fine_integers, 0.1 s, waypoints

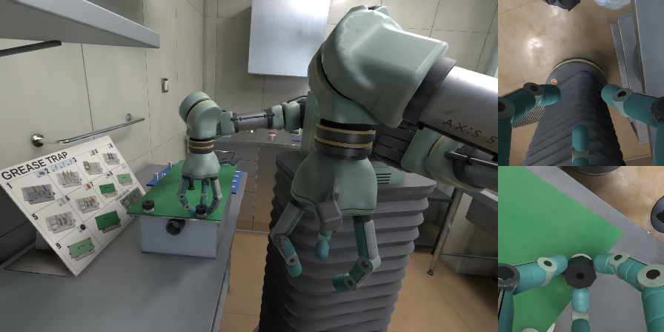R 436 32 180, -1 -1 -100, 25 97 -1, 30, tips 0 -23 146, 19 11 146, -20 11 146. L 307 385 276, 0 0 -100, 100 -8 0, 45, tips 0 31 147, 26 -16 147, -26 -16 147. Base. Camera 469 618 492, -24 -92 -32, -97 23 7
43560,3171,17967,-3873,-31040,159,2981,0,-2338,14639,1947,1079,14646,-2020,1115,14629,30724,38478,27648,23106,21272,-12,4533,0,3082,14658,2625,-1561,14652,-2640,-1553,14677,0,0,0

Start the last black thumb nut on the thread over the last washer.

42349,2314,22454,-2364,-31191,27,4501,0,-2995,14641,2600,1428,14648,-2565,1464,14626,37587,32002,25683,17847,25833,9,4574,0,3097,14655,2644,-1584,14647,-2661,-1575,14672,4,5,2
